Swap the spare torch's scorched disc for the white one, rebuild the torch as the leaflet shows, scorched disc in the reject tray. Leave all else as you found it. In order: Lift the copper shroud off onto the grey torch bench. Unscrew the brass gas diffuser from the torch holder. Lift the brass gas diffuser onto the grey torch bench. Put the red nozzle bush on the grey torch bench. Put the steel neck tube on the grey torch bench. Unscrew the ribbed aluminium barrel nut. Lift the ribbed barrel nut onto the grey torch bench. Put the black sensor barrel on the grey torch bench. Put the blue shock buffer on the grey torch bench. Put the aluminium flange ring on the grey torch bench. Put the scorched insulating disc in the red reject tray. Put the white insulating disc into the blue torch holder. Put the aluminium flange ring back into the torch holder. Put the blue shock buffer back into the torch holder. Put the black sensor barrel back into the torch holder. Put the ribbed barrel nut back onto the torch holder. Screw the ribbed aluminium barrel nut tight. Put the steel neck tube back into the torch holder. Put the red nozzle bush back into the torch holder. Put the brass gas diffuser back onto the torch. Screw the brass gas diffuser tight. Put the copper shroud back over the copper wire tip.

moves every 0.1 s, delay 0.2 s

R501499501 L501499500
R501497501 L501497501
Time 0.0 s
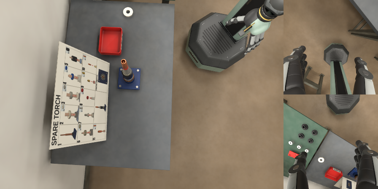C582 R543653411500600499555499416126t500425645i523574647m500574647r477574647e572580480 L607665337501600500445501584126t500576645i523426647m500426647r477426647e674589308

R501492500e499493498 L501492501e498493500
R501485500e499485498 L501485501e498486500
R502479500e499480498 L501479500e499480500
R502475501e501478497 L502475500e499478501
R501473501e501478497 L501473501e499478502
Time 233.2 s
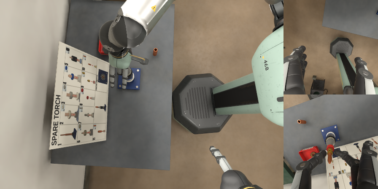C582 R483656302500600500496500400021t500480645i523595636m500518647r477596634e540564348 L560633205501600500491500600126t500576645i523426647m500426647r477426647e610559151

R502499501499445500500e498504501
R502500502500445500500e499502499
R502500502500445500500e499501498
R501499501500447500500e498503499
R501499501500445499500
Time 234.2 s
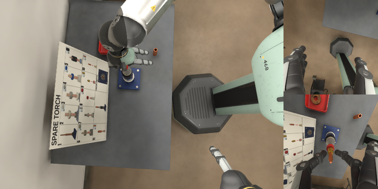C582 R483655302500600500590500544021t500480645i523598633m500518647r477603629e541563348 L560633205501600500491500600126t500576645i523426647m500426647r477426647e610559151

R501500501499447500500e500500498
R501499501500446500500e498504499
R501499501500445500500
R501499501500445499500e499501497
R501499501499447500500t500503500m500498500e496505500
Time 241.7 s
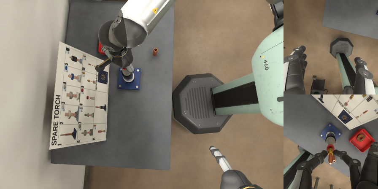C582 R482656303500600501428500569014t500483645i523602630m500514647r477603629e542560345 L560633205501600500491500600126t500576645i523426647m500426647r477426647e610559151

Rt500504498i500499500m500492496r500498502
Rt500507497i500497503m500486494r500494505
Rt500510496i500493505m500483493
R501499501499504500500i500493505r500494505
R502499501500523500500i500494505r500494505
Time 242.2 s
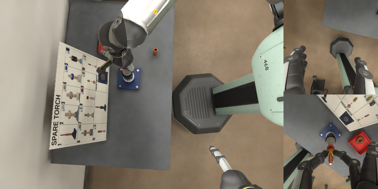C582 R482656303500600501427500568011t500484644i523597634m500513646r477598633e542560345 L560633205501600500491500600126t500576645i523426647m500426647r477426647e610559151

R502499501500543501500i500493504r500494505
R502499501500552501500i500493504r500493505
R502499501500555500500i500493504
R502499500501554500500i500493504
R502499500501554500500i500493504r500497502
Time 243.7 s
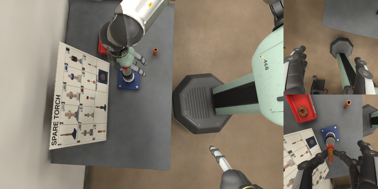C582 R483656303500600500590500457010t500484645i523577645m500512646r477582643e538568350 L560633205501600500491500600126t500576645i523426647m500426647r477426647e610559151

R501499500500555501500e498501497
R500499500500554501500e499500497
R500499500500554500500e499502497
R500499500500555500500e499501496
R500499500500554500500e499501497
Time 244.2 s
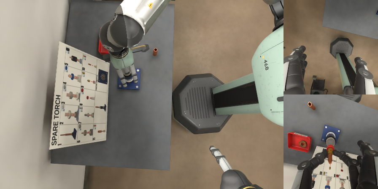C582 R483656302500600500510500400010t500484645i523577645m500512646r477581644e538568350 L560633205501600500491500600126t500576645i523426647m500426647r477426647e610559151

R501499500501554501500e499501497
R501499500501554501500e499501497
R501499501500555500500e499501498
R501499501500553500500e500500498
R501499501500554501500t500508497m500489496
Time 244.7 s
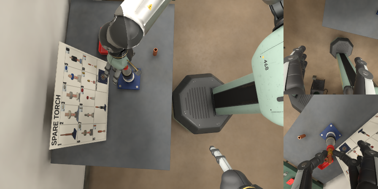C582 R482656302500600500419500441010t500484645i523577645m500512646r477581644e538568350 L560633205501600500491500600126t500576645i523426647m500426647r477426647e610559151

R501499501500554501500t500503499m500496499e496509502
R501499501500550500500t500499500m500500499e497506500
R502499501500530500500m500500499
R502499501500506500500t500499500m500500499
R501499501500479500500t500499500m500501500
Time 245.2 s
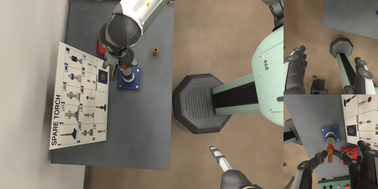C582 R482656302500600500403500525014t500483645i523577645m500514647r477581644e537570351 L560633205501600500491500600126t500576645i523426647m500426647r477426647e610559151

R501499501500457500500t500497500i500502499m500502500r500501499e504491493
R502500500500447500500t500497500
R501499500499446500500i500503499m500502500r500503499e505488492
R501499501499446499500t500499500i500513493m500502500r500512493
R501499501500445500500t500501500i500517491m500502500r500513492e503494495
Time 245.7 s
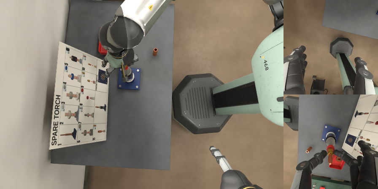C582 R482656302500600500412500453018t500480645i523579644m500516647r477582643e539566348 L560633205501600500491500600126t500576645i523426647m500426647r477426647e610559151

R501499501499446500500t500501500i500516490r500513490e500500498
R502499501499446500500i500512491r500511491e498503500
R502500501500445500500i500505495
R502500501500446500500i500506495r500505496e499501497
R502499501500446499500e498503499
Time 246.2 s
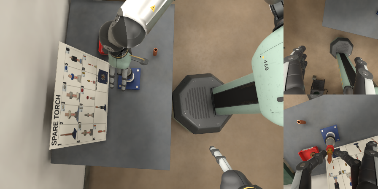C582 R482656302500600500495500400020t500480645i523596635m500518647r477599632e541564348 L560633205501600500491500600126t500576645i523426647m500426647r477426647e610559151

R501499501500446499500e499502498
R501500501499445500500i500503497e499501498
R501500501499446500500i500502498r500501499e499502499
R502499502500446500500e499501498
R502499502500445500500i500503497e499501498
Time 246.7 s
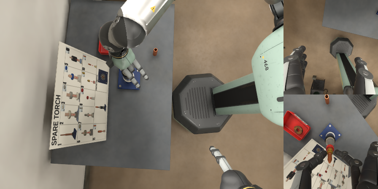C582 R483656302500600500583500445020t500480645i523600631m500518647r477602630e540564348 L560633205501600500491500600126t500576645i523426647m500426647r477426647e610559151

R501499501500446500500e499502498
R501499501500445500500e499502498
R501499501499447499500i500504496e499501498
R501499502499446499500i500503497e499501498
R501500502500446500500e499502498
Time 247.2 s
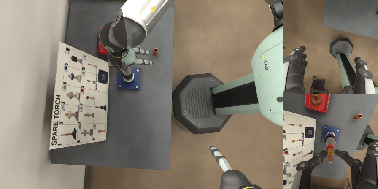C582 R483656302500600500590500544020t500480645i523600632m500518647r477603629e540564348 L560633205501600500491500600126t500576645i523426647m500426647r477426647e610559151

R501500501500446500500e499502498
R501499501499446500500i500503498e499500498
R500499501499447500500e499501499
R501499501500447500500i500503497e498502498
R501500501500446500500t500502500m500498500
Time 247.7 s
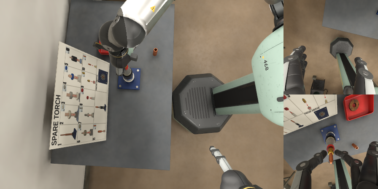C582 R482656303500600500508500600020t500480645i523601631m500518647r477603629e540564348 L560633205501600500491500600126t500576645i523426647m500426647r477426647e610559151

R501500501499446500500t500505500i500501499m500495500e502495494
R501499501499450499500
R501498501500469500500t500505500m500495500
Rt500501499m500498499
Rt500504498i500498502m500492497r500498502
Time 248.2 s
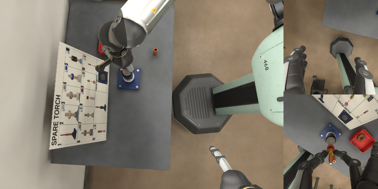C582 R482656303500600500428500569013t500484645i523603629m500515647r477603629e542561346 L560633205501600500491500600126t500576645i523426647m500426647r477426647e610559151

R500499501500500500500t500508497i500494505m500486494r500494505
Rt500510496m500483493
R501499501t500510496i500494505m500485493r500494505
R501499501499504500500t500511496i500494505m500485494r500494505
R501499501500522500500i500494505r500494505
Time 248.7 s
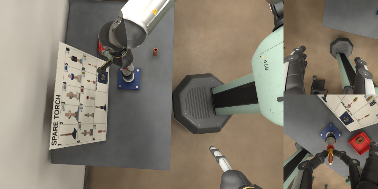C582 R482656303500600501427500568011t500485645i523597634m500513646r477597634e542561346 L560633205501600500491500600126t500576645i523426647m500426647r477426647e610559151

R502499501500542501500t500509497i500493505m500487495r500493505
R502499501500551501500t500508497i500494504m500488495r500494504
R502499501500552500500t500508497i500497502m500486494
R502499501500553500500t500510496i500496502m500485493r500496502
R502499500500552500500m500484493r500496502
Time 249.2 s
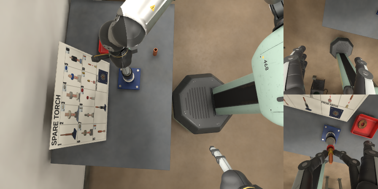C582 R482656303500600500491500600011t500485645i523589640m500513647r477589640e539566349 L560633205501600500491500600126t500576645i523426647m500426647r477426647e610559151

R502499500501553500500i500497502r500496502e498505499
R502499500501552500500i500496502r500496502e500499496
R502499500501552500500i500496502r500495502e500501498
R502499500500552500500i500498501r500496502e499502499
R502499500500553501500i500498501r500496502e499502499
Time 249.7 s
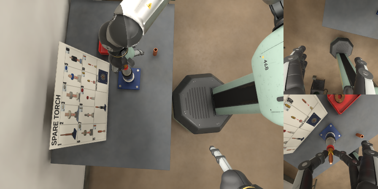C582 R482656303500600500579500562011t500485645i523583643m500513646r477582643e538568350 L560633205501600500491500600126t500576645i523426647m500426647r477426647e610559151

R502499500500552501500e499500497
R502499499500552500500e499501497
R502499499500553500500e499500496
R502499499500553500500e499500496
R502499499501552500500i500498501r500499500e499502497
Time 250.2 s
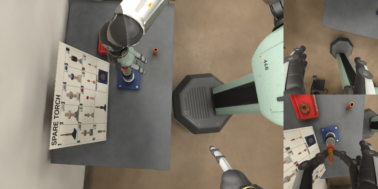C582 R483656303500600500590500457011t500485645i523581644m500513646r477579645e538568350 L560633205501600500491500600126t500576645i523426647m500426647r477426647e610559151

R501499499500552500500e498503497
R501499499500552501500e498503498
R501499499500552501500e499500497
R501499499500552500500e499501497
R500499500500552500500e499501496
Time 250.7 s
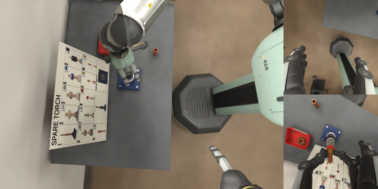C582 R483656302500600500523500403011t500484645i523580645m500512646r477578645e538568350 L560633205501600500491500600126t500576645i523426647m500426647r477426647e610559151

R500499500500549500500e499501497
R501499500500531501500
R501499500
R501499500500501500500
hold
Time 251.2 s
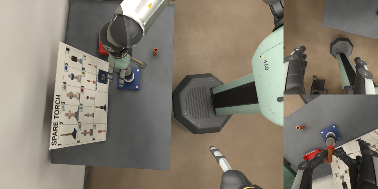C582 R482656302500600500458500409010t500484645i523580645m500512646r477578645e538569350 L560633205501600500491500600126t500576645i523426647m500426647r477426647e610559151

hold
R501499500500512500500t500514494m500483492r500501500
R501499500500524500500t500519491m500475487e499501497
R500499500500529501500m500474486e500498496
R501498500500529501500t500519491r500499500
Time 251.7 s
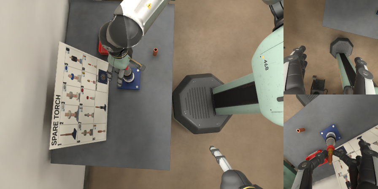C582 R482657302500600500442500418010t500485645i523580645m500512646r477579645e538569350 L560633205501600500491500600126t500576645i523426647m500426647r477426647e610559151

R501498500500529500500e499501498
R500499501500527500500e500498495
R500499502500517501500t500517492m500477488
Rt500519491m500475487
hold
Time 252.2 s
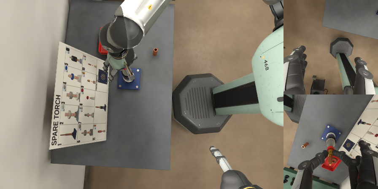C582 R483657302500600500411500454008t500485644i523580645m500511646r477578645e538568350 L560633205501600500491500600126t500576645i523426647m500426647r477426647e610559151

hold
R499498503t500510496m500487494
R499497503t500499500m500499500
Rm500501500
hold
Rt500500499m500501499
R501498502
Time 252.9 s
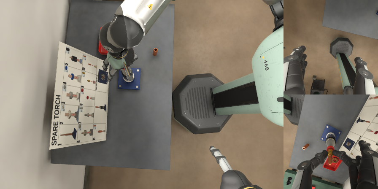C582 R482656302500600500411500455013t500483645i523580645m500513646r477578645e538568350 L560633205501600500491500600126t500576645i523426647m500426647r477426647e610559151

R501492502t500496499i500501499m500505499r500502499
R502484502t500495499i500512493m500508500r500512494
R505472503500499500500t500495500i500517490m500507501r500517491e509482494
R511464507500496500500t500498501i500518488m500504501r500514492e516473497
R524471516500490500500r500513491e519475516
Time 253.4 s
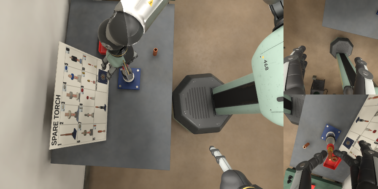C582 R483651303500600500411500455022t500479644i523585642m500518646r477584642e541564350 L560633205501600500491500600126t500576645i523426647m500426647r477426647e610559151

R536485525500486500500i500507494r500509492e520483534
R542496530500483499500i500504496r500507494
R542504531500481499500i500503497r500503497
R537514528500481499500r500504496
R531523525500481499500t500498500m500502500r500504496
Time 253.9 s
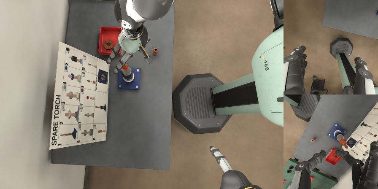C582 R499642313500600500424500435025t500478645i523601630m500520646r477598633e552555368 L560633205501600500491500600126t500576645i523426647m500426647r477426647e610559151

R523535523500481499500t500496500m500504500e505512526
R516542520500481500500e499517519
R513548519500481500500e492529520
R511550518500482500500e490535520
R511550518500482500500r500504496e490538518
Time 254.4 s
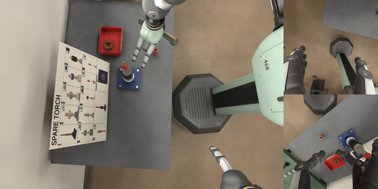C582 R512660326500600500453500412031t500475645i523602629m500524646r477598633e554564383 L560633205501600500491500600126t500576645i523426647m500426647r477426647e610559151

R511550518500481500500e492541519
R510547517500482500500e495538517
R510543515500484500500r500506494e497535514
R508532511500488500500e499529512
R504518507500493501500
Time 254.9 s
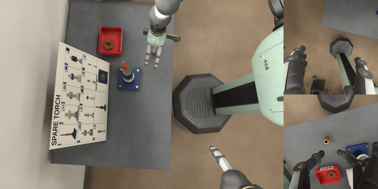C582 R517687336500600500485500401033t500474645i523602629m500524646r477598633e550585393 L560633206501600500491500600126t500576645i523426647m500426647r477426647e610559151

R502508503500497501500r500504496
hold
hold
hold
hold
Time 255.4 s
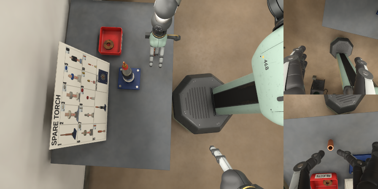C582 R518695338500600500495500400033t500474645i523602629m500524646r477599633e550589395 L560633205501600500491500600126t500576645i523426647m500426647r477426647e610559151

Rr500504496
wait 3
R501505499r500504496
R501511499
R502519500
R501525500t500502500m500499500
R501522500t500506500m500495500r500505496e495519499
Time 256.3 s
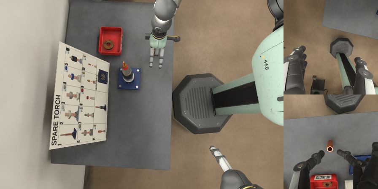C582 R518698338500600500495500400033t500474645i523602629m500524646r477598633e549592394 L560633205501600500491500600126t500576645i523426647m500426647r477426647e610559151

R501513500499500500500t500509500m500492500e499517503
R502506501m500489500
Rt500502499m500498499
Rt500505498i500498502m500494498r500500499
Rt500508497i500495504m500490496r500496503
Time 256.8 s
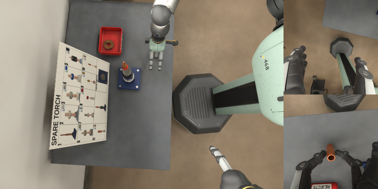C582 R518707338500600500494500400020t500480646i523602629m500518647r477601630e548598394 L560633206501600500491500600126t500576645i523426647m500426647r477426647e610559151

Rt500509497i500494505m500488496r500493506
Rt500509497i500494505m500488496r500493505
Ri500494505r500495503
Ri500493505r500496502
Ri500493504r500494504
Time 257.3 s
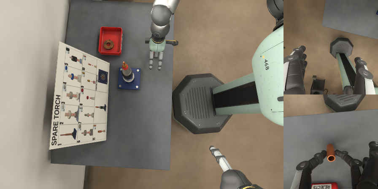C582 R518707338500600500495500400019t500481645i523596634m500517646r477592638e548598394 L560633206501600500491500600126t500576645i523426647m500426647r477426647e610559151

Ri500493504r500493504
R501498500i500493504r500493504
R500493499i500493504
R499484498i500494503r500496502
R495472494t500508498i500494503m500489496r500496502
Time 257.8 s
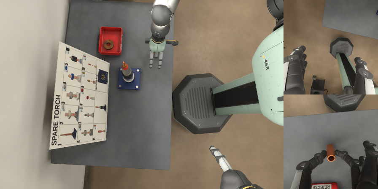C582 R518706338500600500495500400019t500481645i523586641m500517646r477584643e548598394 L560633206501600500491500600126t500576645i523426647m500426647r477426647e610559151

R490461490i500495503
R487454486r500497501
R484452484e495474484
R484452484e495467478
R483451483t500507497r500499500e497463477
